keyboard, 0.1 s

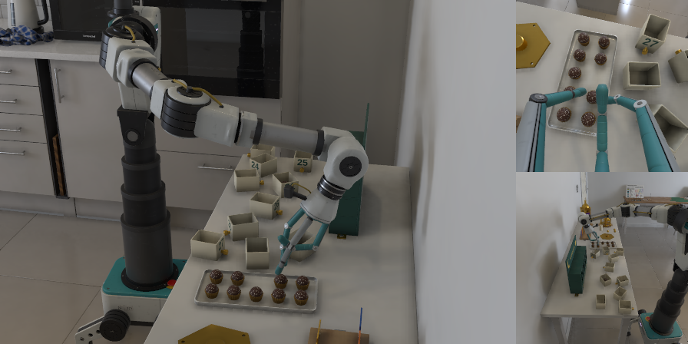R 67 828 1271, -44 90 -1, 40 20 89, 46, tips 0 -42 200, 3 2 198, 37 -21 137. Base. Camera 879, 0 42 91, 100 0 0

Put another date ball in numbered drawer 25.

> a1 f6 s2
